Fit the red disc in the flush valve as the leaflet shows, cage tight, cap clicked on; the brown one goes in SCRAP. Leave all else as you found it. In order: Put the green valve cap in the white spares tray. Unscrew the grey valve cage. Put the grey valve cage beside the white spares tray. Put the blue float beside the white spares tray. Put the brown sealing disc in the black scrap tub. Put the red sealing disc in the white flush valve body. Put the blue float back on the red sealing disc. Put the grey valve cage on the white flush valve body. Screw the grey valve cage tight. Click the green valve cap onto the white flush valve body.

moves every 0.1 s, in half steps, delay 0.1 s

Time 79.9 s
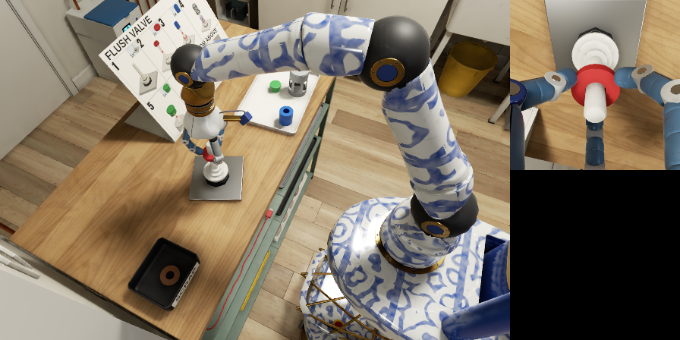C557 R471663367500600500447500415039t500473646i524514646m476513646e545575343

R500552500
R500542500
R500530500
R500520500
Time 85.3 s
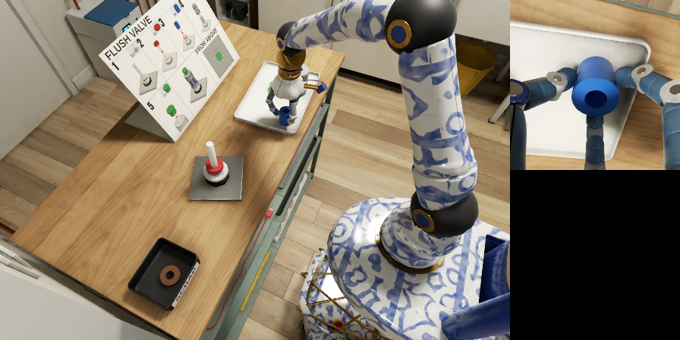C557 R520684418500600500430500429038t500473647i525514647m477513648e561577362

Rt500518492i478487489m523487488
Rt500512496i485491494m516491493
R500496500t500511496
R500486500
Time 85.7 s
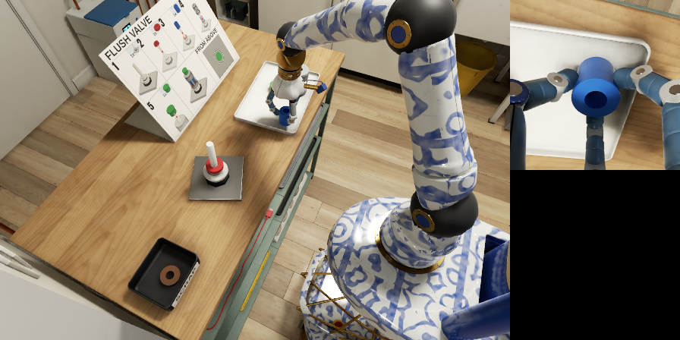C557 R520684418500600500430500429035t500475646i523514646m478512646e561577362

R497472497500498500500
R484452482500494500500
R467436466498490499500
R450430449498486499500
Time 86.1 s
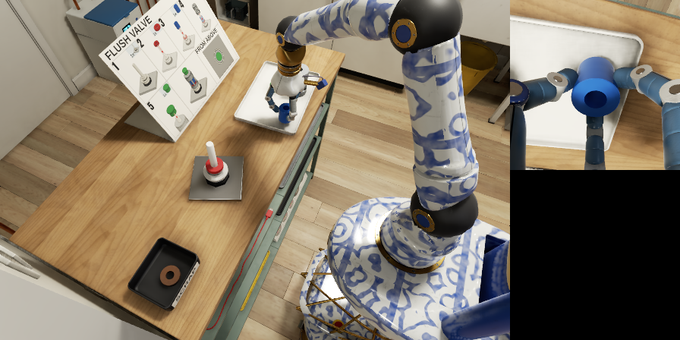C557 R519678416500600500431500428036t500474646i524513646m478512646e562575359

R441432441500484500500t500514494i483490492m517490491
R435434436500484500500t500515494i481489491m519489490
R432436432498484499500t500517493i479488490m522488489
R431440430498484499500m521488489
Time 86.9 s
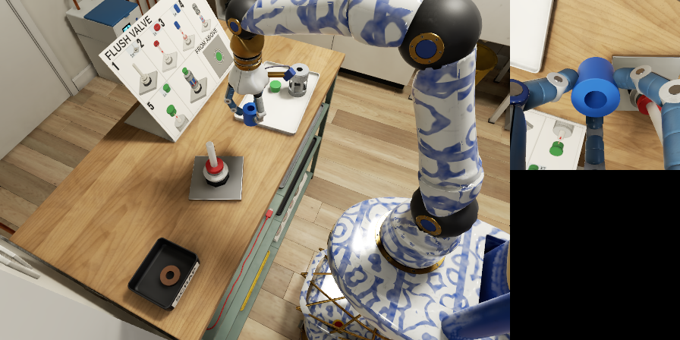C557 R493652390500600501449501414035t500475646i523514646m478512646e559570345

R426456425499484502500t500515493i482489491m519489490
R428466426500486500500t500517493i480488490m522488489
R433478433498488499500
R451496454497490501500
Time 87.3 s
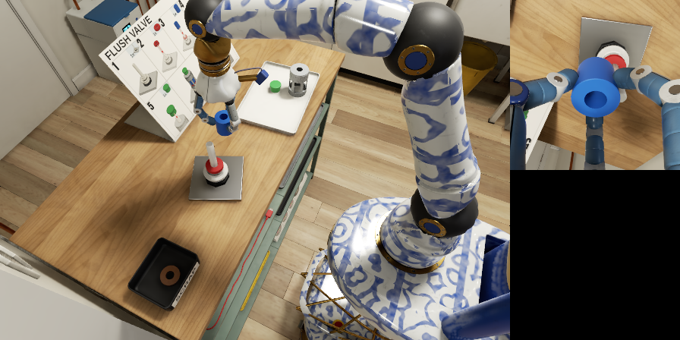C557 R478643375501600501458501409035t500475646i523514646m478512646e552572343

R472510474499492502500i480487490
R490510489t500511496i486491494m515492494
hold
R500500500m515491493
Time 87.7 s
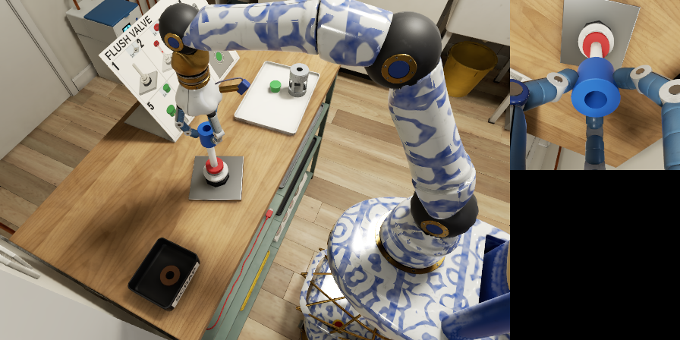C557 R471643368500600500464500407035t500475646i523513646m478512646e548574342

R500500500
hold
R500502500
R500506500
R500510500
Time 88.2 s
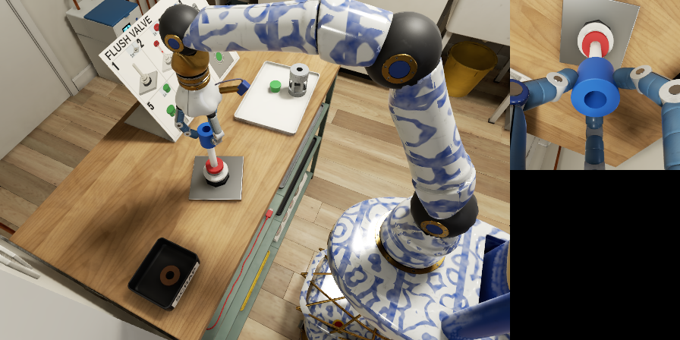C557 R471644367500600500464500407036t500474646i523513646m478512646e548574342

R500510500
R500508500
R500508500
R500508500
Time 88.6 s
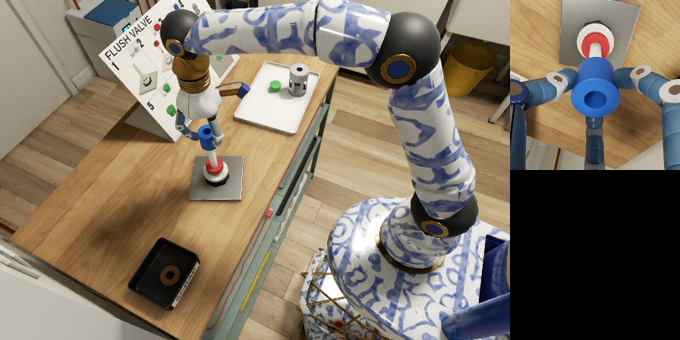C557 R471646367500600500464500407036t500474646i523513646m478512646e548574342

R500508500
hold
hold
R500500500
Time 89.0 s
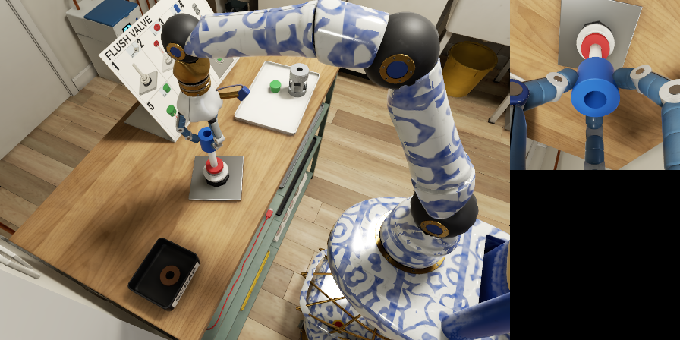C557 R471647367500600500464500407036t500474646i523513646m478512646e547574342

hold
R500502500
R500518500
R500536500
R500554500
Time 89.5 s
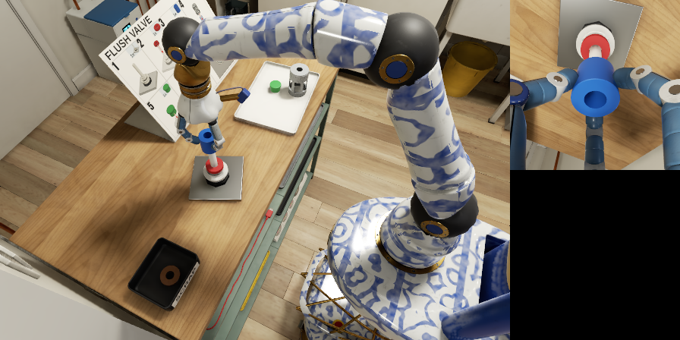C557 R471650367500600500464500407036t500474646i523513646m478512646e547574343

R500564500
R500564500t500513495i486490493m517492492
R500556500t500515494i483488492m519491491
R502540501t500516493i481487490m521489490
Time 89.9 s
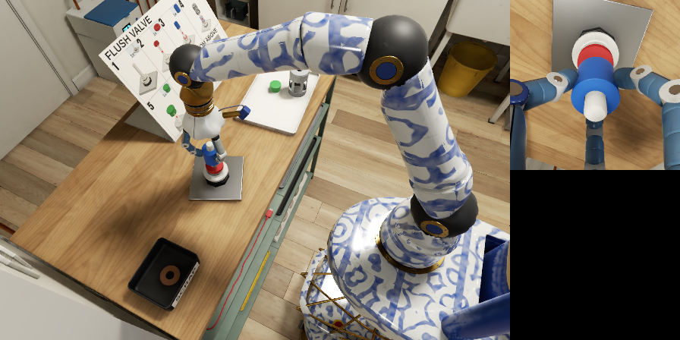C557 R471663367500600500464500407035t500474646i523513646m478512646e545576344

R502524501t500517492i480487489m521488489
R500510500t500512495i486491493m515492493
Ri486491494
hold
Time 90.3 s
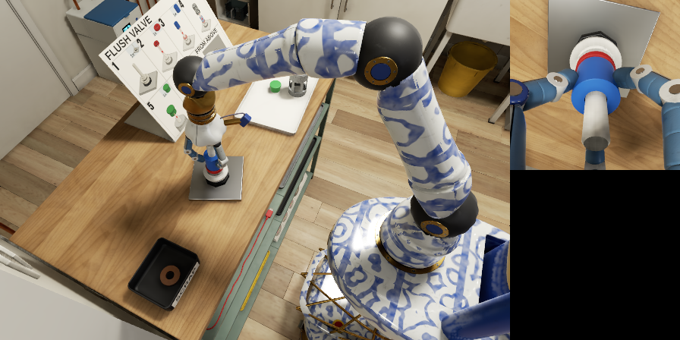C557 R471667367500600500464500407035t500475646i524513646m479512646e544577345

hold
R500500500500498500500t500506498i493495497m508496497
R500500500500496500500t500499500i499500500m500499500
Ri501500500m499500500
Rt500499500i501501500m499501500
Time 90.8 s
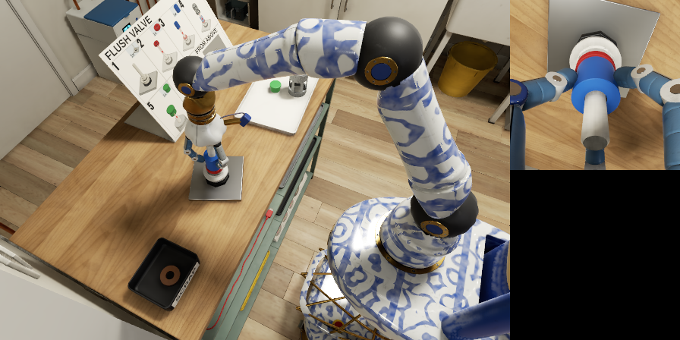C557 R471667367500600500465500406038t500473646i525514646m477513647e544577345

Rt500498500i502501500m499501500
Rt500497500i502501500m498501500
R500490500t500491500i507504500m491505500
R500476500t500487500i511507500m487507500
R500450500t500484500i515509500m484509500
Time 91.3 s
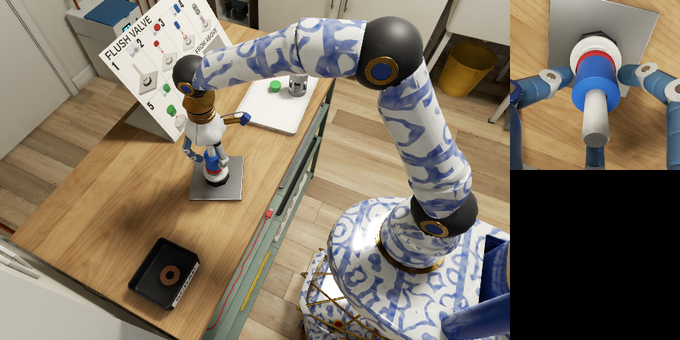C557 R471666367500600500465500406050t500466646i530517647m472516647e544577345

R500428500t500488500i510506500
R502424501
R505434504
R516458523
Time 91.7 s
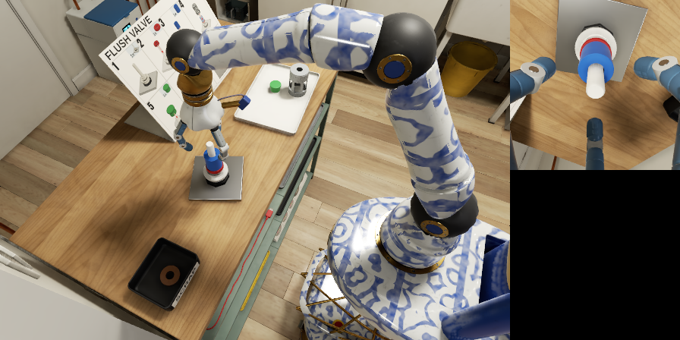C557 R471652368500600500465500406079t500452646i541524647m459523647e547575343

R533480543
R549498566
R561506580500498500500
R564510588
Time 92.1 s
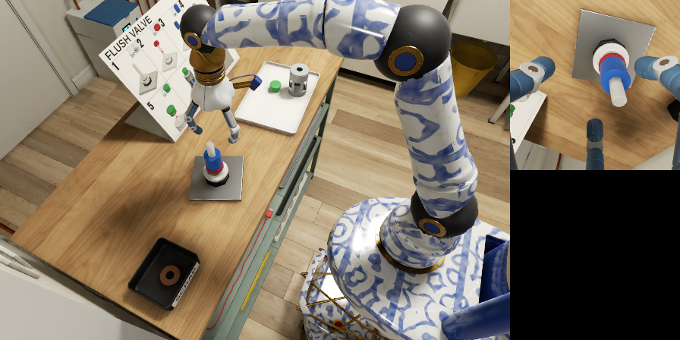C557 R478649378500600500465500406079t500452646i541524647m458524647e551573344

R567512589
R568514587501498498500
R568516587
R566516588
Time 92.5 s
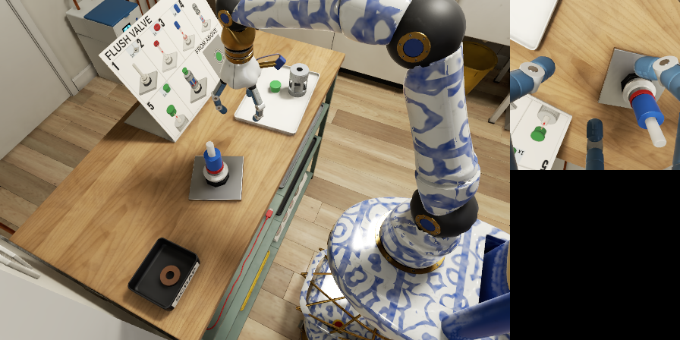C557 R492651396500600500467500406079t500452646i541524647m458524647e557572349

R564516588
R565516586500498500500
R566518587
R566518587
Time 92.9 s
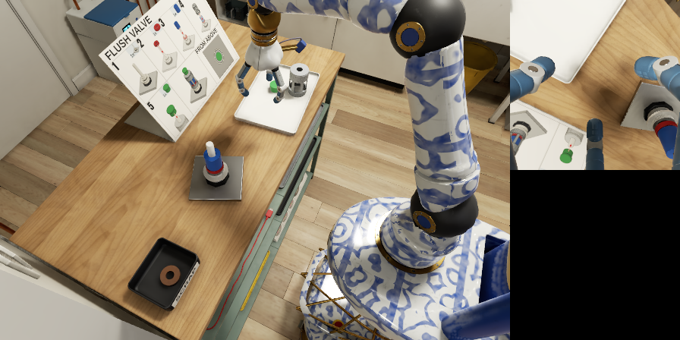C557 R506655414500600499468499405079t500452646i541524647m458524647e560574356

R565518586503498499500
R565518586
R566520587
R565520586
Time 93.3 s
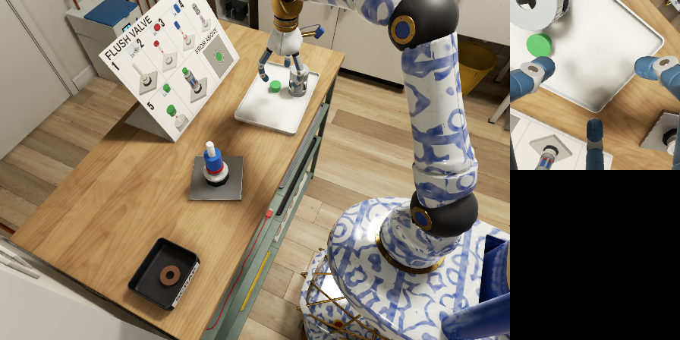C557 R519659433500600500469500405079t500452646i541524647m458524647e563578365

R563518581500498500500
R548514563
R533510543
R516506523
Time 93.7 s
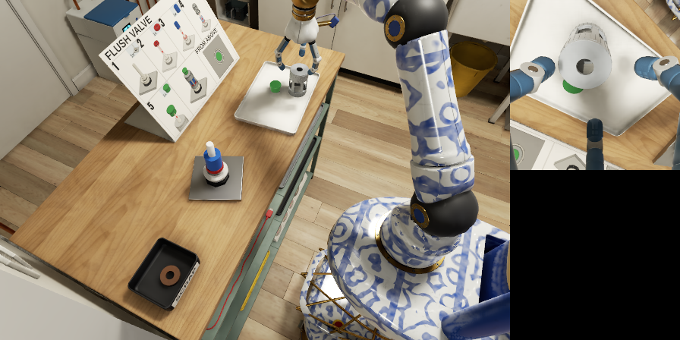C557 R531662448500600499470499405079t500452646i541524647m458524647e566585375

hold
hold
hold
R500514500t500505500i496498500m504498500
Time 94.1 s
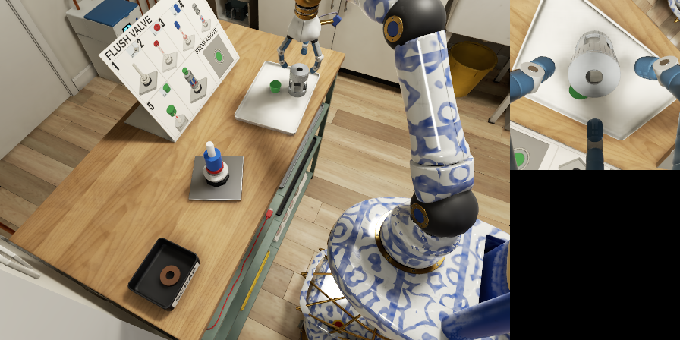C557 R532663450500600500470500405079t500452646i541524647m458524647e567587377

R500530500
R499540502t500505500i496498500m504498500
R500542500t500505500i496498500m504498500
R500534500t500505500i496497500m505497500
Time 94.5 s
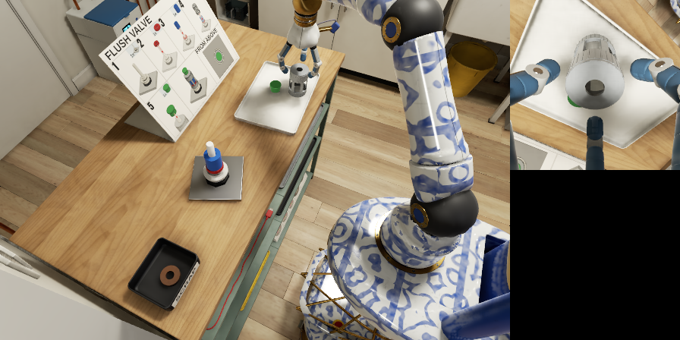C557 R532669450500600500470500405071t500457646i538522647m462522647e566588378

R502520501t500505500i496497500
R502510501t500505500i496497500m505497500
Rt500505500i495498500m505497500
Rt500505500i495498500m505497500
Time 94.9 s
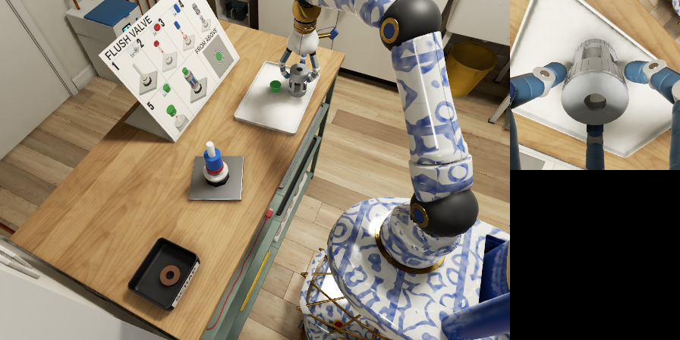C557 R532673450500600500470500405059t500463647i533519647m467519647e566589379

Rt500505500i495498500m505497500
Rt500501500i499499500m502499500
Rt500509497i488493496m513492495
Rt500518493i477486490m525486489
Rt500525490i470483484m531482484
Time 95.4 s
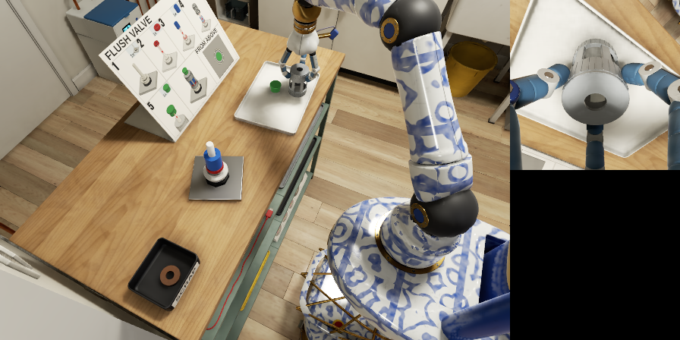C557 R532673450500600500470500405052t500467646i530517647m470517647e566589379

R498496499i470483485
R498486499t500523491
R499470497502496501500i471484486
R494444489500484500500
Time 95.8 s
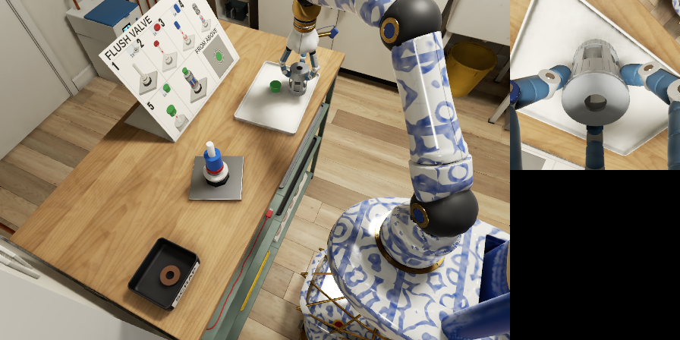C557 R532671450500600500470500405051t500468646i529517646m470517646e566589379

R484422477500472500500
R470416460500464500500
R459420444500462500500
R449430433498460499500
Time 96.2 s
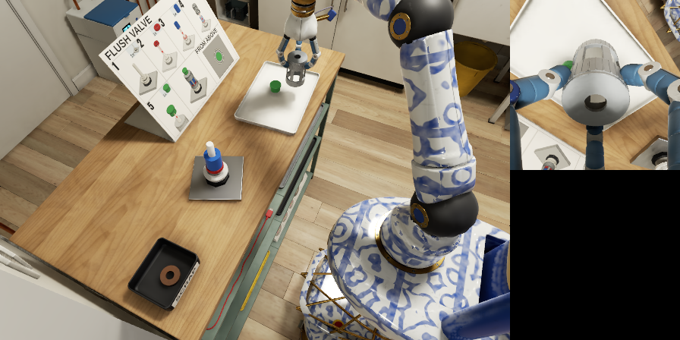C557 R527656444500600501490501400051t500468646i529517646m470517646e567584374

R446440430498460499500
R442450424498460499500
R440456418500460500500
R438460418500460500500
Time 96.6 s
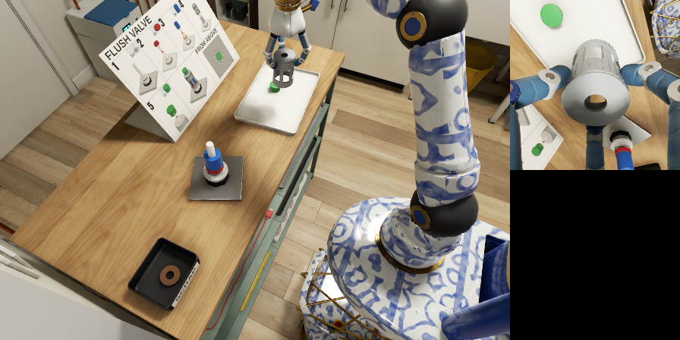C557 R516644428500600501519500402051t500468646i529517646m470517646e566577365

R438464418498462499500
R437470415498462499500
R435472414500462500500
R437476415500462500500
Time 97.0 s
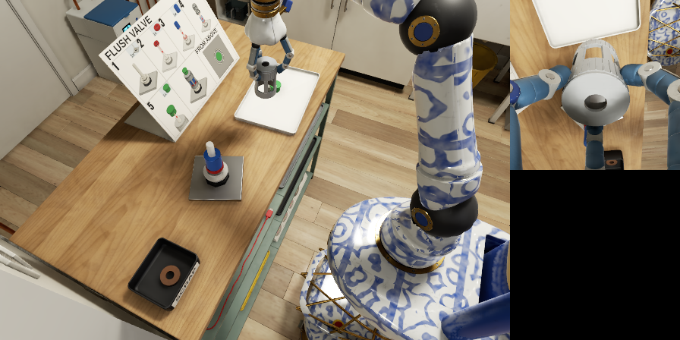C557 R503637411500600501546501411051t500468646i529517646m470517646e564573357

R436480417498460499500
R436482417497460501500
R435484414497462501500
R436486412498462499500
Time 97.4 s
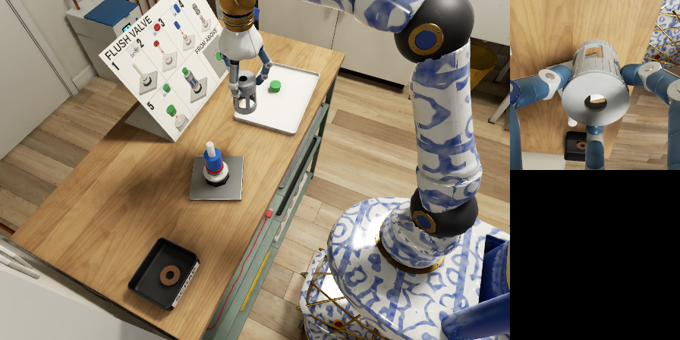C557 R490633393500600501569500428051t500468646i529517646m470517646e560572352

R434490413500462500500
R436496417500462500500
R439500420499464502500
R453508438497472501500
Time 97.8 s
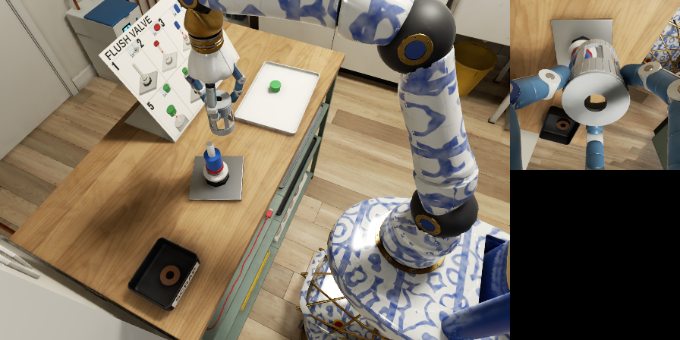C557 R476631375501600501586500449051t500468646i529517646m470517646e554573349

R469510458499480502500
R486508478500488500500
hold
hold
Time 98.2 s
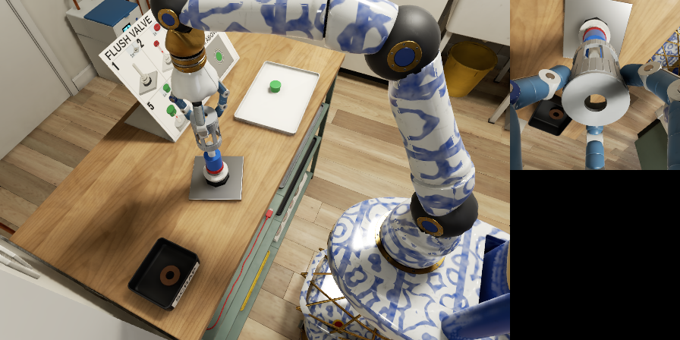C557 R471633367501600501592500461051t500468646i529517646m470517646e549575347

hold
R499516502499502502500m531484485
R499534502
R501550503499500502500
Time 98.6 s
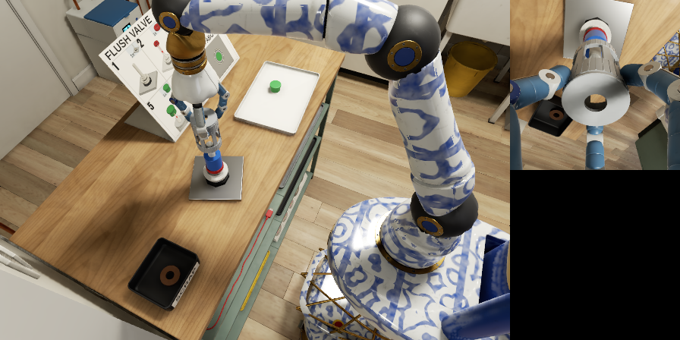C557 R471635367500600500592500460051t500468646i529517646m471517646e550575348

R501558503
R500564500
R500564500
R500554500
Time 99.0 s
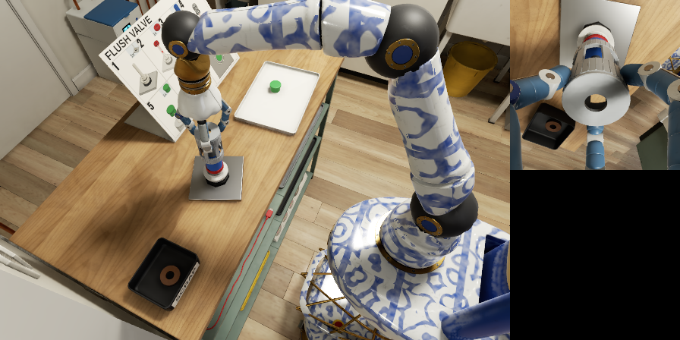C557 R471648368500600500592500461051t500468646i529517646m471517646e550575349

R500540500
R500522500
hold
hold
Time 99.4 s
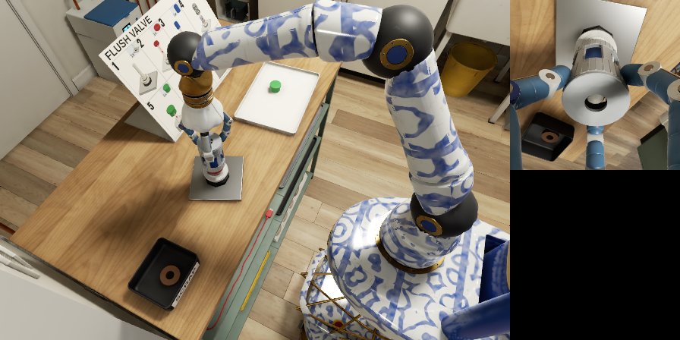C557 R471655368500600500592500461051t500468646i529517646m471517646e549576350

Ri470485486m530483485
R500500500
R500504500
R500508500
R500510500
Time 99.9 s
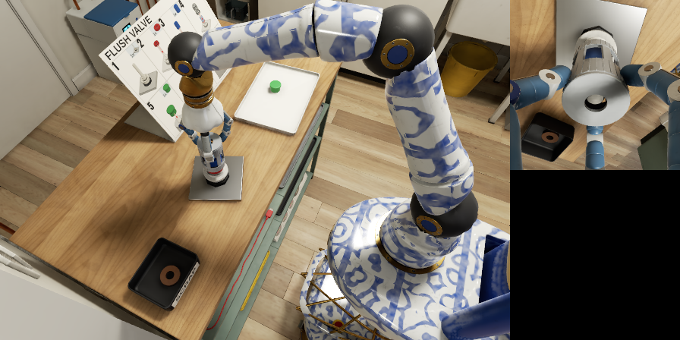C557 R471656368499600500592501461051t500468646i529517646m470517646e549576350

R500512500
R500512500
R500512500
R500510500
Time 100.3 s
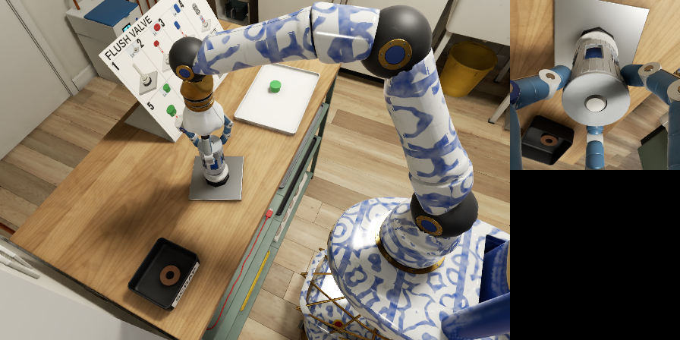C557 R471658368499600500592500461051t500468646i529517646m470517646e548577351

R500510500
R500510500
R500512500
R500512500
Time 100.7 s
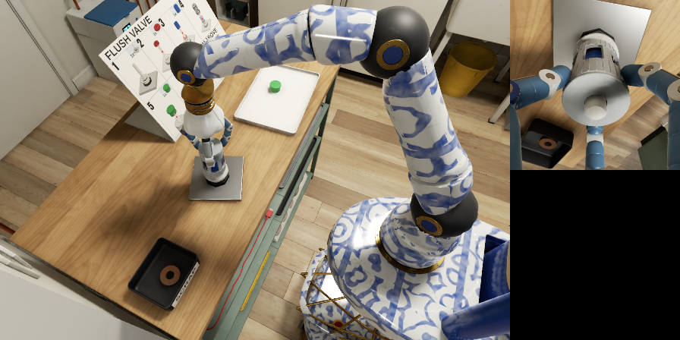C557 R471660368499600500592500461051t500468646i529517646m470517646e548577351

R500512500
R500510500
R500512500
R500500500m531484485
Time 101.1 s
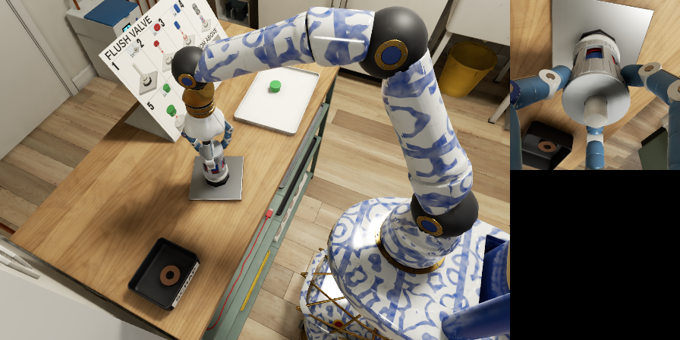C557 R471662368499600500592501461050t500468646i529517646m470517646e548577351

hold
hold
hold
hold
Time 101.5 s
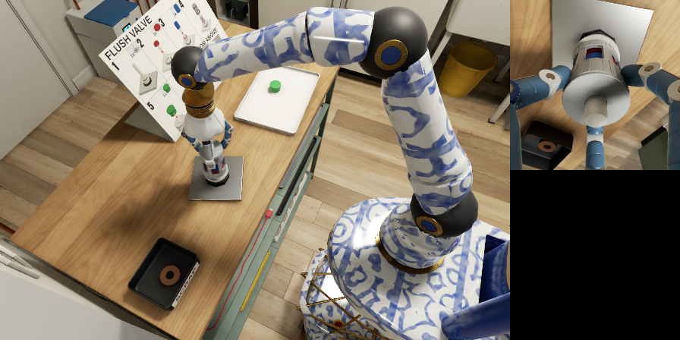C557 R471662368500600500592500461050t500468646i529517646m470517646e548577351

hold
R502500501500516500500t500524490i469483484m533483483
R502502501501536498500t500525489i468482483m534483482
R502502501501558498500i467482483m534482482
R502502501498576499500
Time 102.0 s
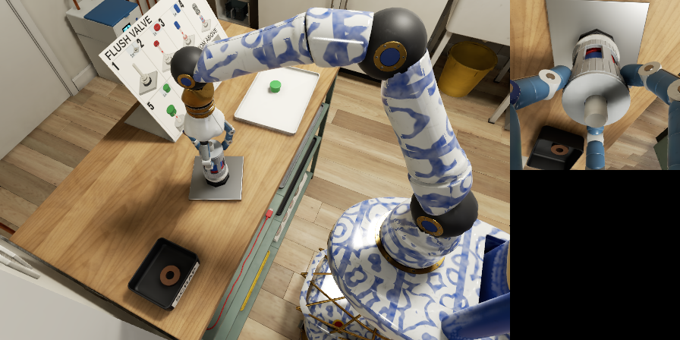C557 R471662368500600500584500446050t500468646i529517646m471517646e547577351

R502502501500592500500i467483483
R502502501500604500500
R503502499500608500500
R503502499500610500500
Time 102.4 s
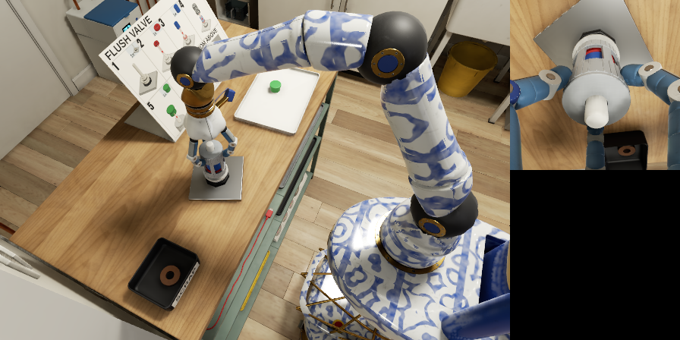C557 R471662368500600500531500405050t500468646i529517646m471517646e546577347

R503502499500610500500
R503502499500610500500
R501502498500612500500
R501502498500612500500
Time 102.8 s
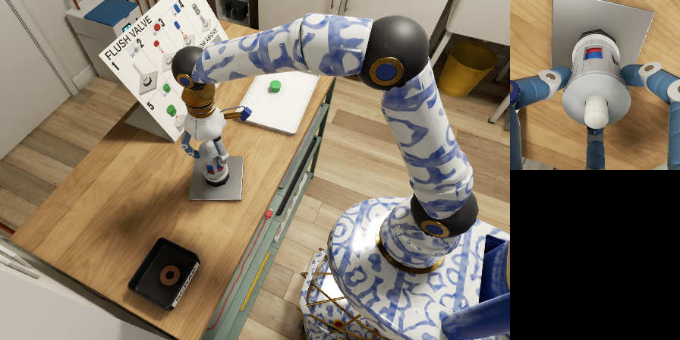C557 R471662368500600500455500411050t500468646i529517646m471518646e545576343

R501502498500612500500
R501502498500610500500
R499502497500610500500
R499502497500610500500
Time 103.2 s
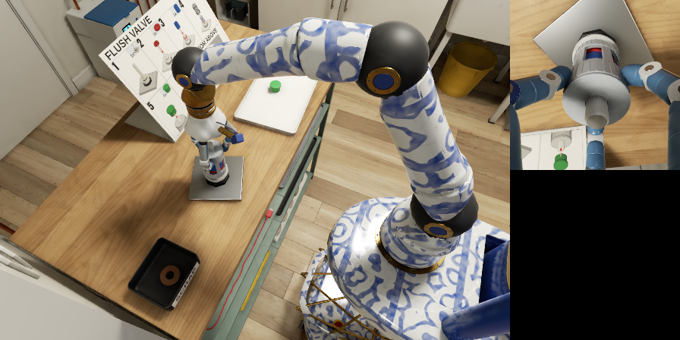C557 R471662367500600500404500470050t500469646i529517646m471518646e544575340

R499502497500610500500
R498502499500612500500
R498502499500612500500
R498502499500610500500
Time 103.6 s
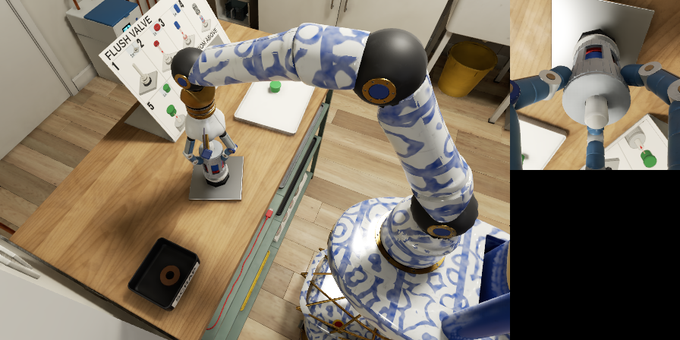C557 R471662367500600500412500547050t500468646i529517646m471518646e542575336

R498502499500610500500
R498502499500610500500
R498502499500610500500
R497502501500612500500
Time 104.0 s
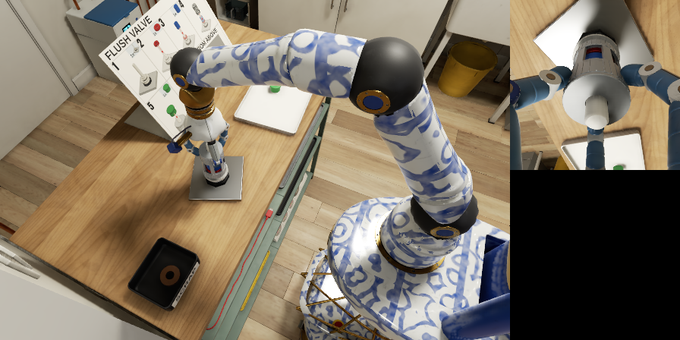C557 R471662367501600500472500596050t500469646i529517646m471518646e540576333

R499502502500610500500
R499502502500610500500
R499502502500612500500
R499502502500612500500
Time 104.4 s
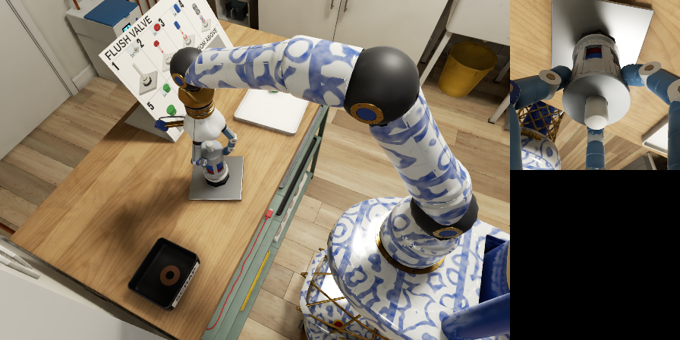C557 R471663367500600499549500587050t500468646i529517646m471518646e538577329

R499502502500610500500i466484483
R500502500500610500500
R502502501501612498500
R502502501501608498500
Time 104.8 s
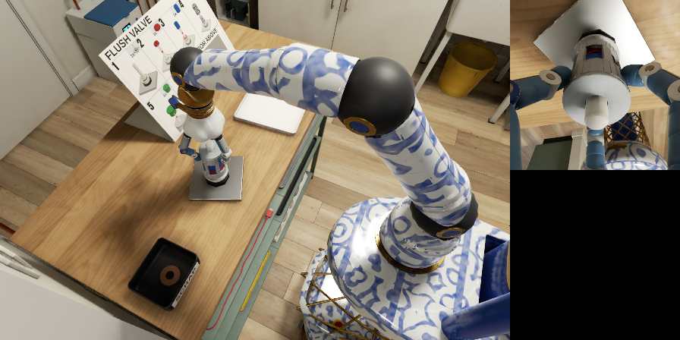C557 R470663367500600500596500527050t500468646i529517646m471517646e536578325

R502502501500598500500
R502502501500584500500
R502502501500562500500
R502502501500542500500
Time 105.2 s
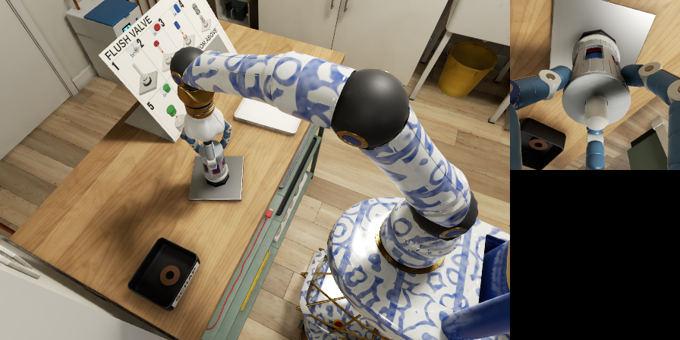C557 R470663368500600500592500462050t500468646i529517646m471517646e534579322

R503502499500522500500
hold
hold
R500500500500500500500
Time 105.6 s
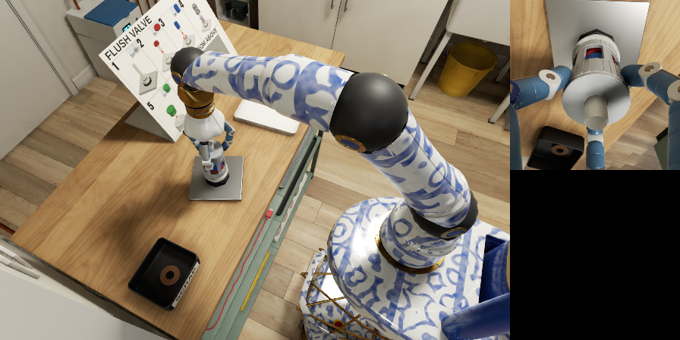C557 R470663368500600500586500449050t500468646i529518646m471517646e534579320

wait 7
Rt500523490i468484484m533483483
R500502500500498500500t500512496i483492494m517491494
R501502498500496500500t500499500i500500501m500500501
Ri501500500m499500500
Rt500499500i501500500m499501500
Rt500499500i501501500m499501500
